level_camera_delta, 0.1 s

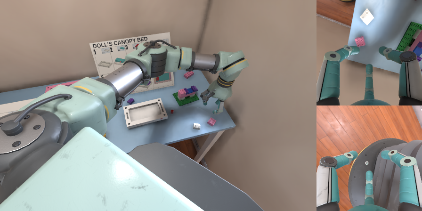R 131 1033 -303, -40 84 -38, -68 1 73, 60, tips 0 -38 147, 33 19 147, -33 19 147. L 254 560 408, 0 100 0, -90 0 43, 50, tips 0 33 146, 29 -16 146, -28 -16 147. Base. Head 34 54. Camera 1459, 0 81 59, 100 0 0

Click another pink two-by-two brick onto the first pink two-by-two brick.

R500500500500500500501t500500500i500500500m500500500 L524539474500525500499t500500500i500500500m500500500 B500500500
